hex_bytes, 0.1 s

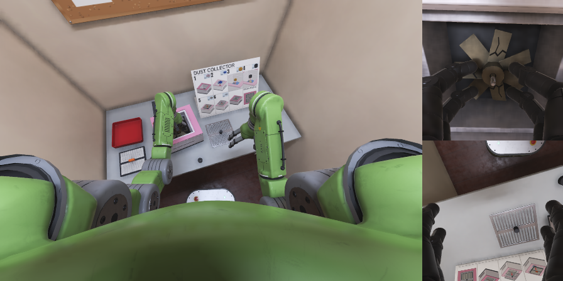R 160 587 262, 0 100 0, -100 0 -5, 126, tips 18 -74 147, 18 74 147, -18 74 147, -18 -74 147. L -204 752 417, 0 100 -1, -91 0 -41, 38, tips 18 27 146, 18 -27 146, -18 -27 147, -18 27 147. Base. Camera 1619, 0 91 41, 100 0 0

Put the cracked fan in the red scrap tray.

8008008008008008000008008008008008008008008008008008008007FB80A834800800800B30800800800800800800800800800800800800800800800
